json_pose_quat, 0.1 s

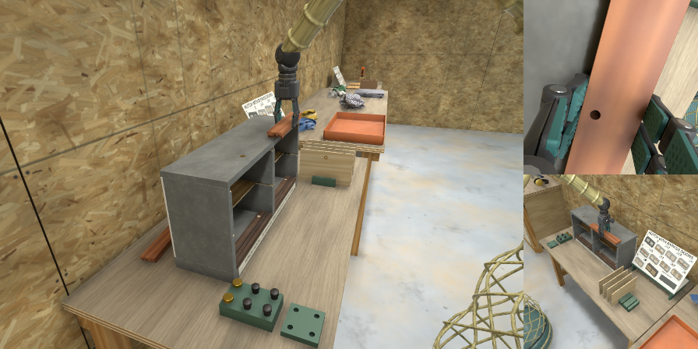R 789 -437 350, 0 0 -100, -98 17 0, 50. Base. Camera 699 653 632, 15 -90 -42, -99 -16 -1
{"arm": {"position": [0.789, -0.437, 0.350], "rotation": [0.001, 0.643, -0.766, -0.002], "gripper": 0.050}, "base": [0.000, 0.000, 0.000]}

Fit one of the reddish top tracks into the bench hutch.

{"arm": {"position": [0.788, -0.437, 0.344], "rotation": [0.004, 0.644, -0.765, 0.002], "gripper": 0.064}}
